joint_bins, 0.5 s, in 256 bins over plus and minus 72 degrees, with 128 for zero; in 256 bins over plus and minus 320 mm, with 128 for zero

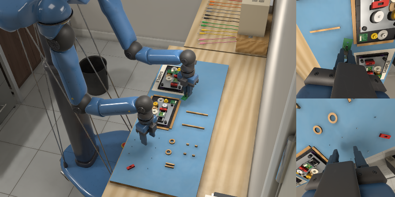R joints 2 -3 115 1 -111 19, 404 -224 77, 0 1 -100, -36 -93 -1, 48. L joints -15 15 93 0 -108 -94, 513 103 88, 1 0 -100, -95 32 -1, 13. Torso joints 720. Base. Camera 821 -1246 1400, -26 67 -70, 95 30 -7

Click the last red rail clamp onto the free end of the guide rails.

168 125 128 128 131 117 131 117 119 144 127 120 211 24 128 128 128 128
